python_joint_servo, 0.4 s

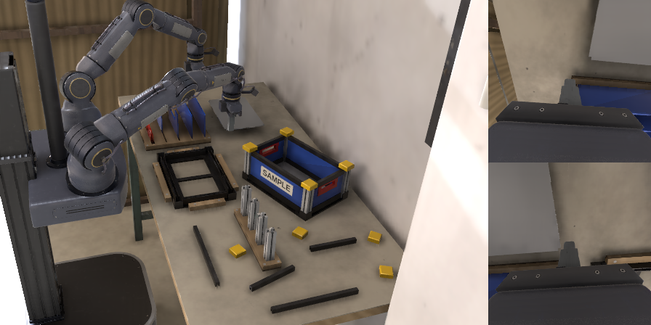R joints -28 83 10 31 -28 79 39, 600 121 44, 0 0 -100, -1 -100 0, 0. L joints 7 46 -30 67 4 62 -29, 545 439 73, 0 0 -100, -1 -100 0, 0. Torso joints 504. Base. Camera 6 -1636 1086, 29 79 -54, 95 -32 4
right.servo_j([-0.486, 1.441, 0.168, 0.538, -0.481, 1.376, 0.674])
right.gripper.move(0.000)
left.servo_j([0.114, 0.801, -0.527, 1.172, 0.067, 1.079, -0.501])
left.gripper.move(0.000)
torso.move(0.504)
base.move(0.000, 0.000, 0.000)

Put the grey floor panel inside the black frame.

right.servo_j([-0.486, 1.439, 0.169, 0.540, -0.481, 1.376, 0.675])
left.servo_j([0.141, 0.978, -0.490, 0.930, 0.094, 1.147, -0.447])
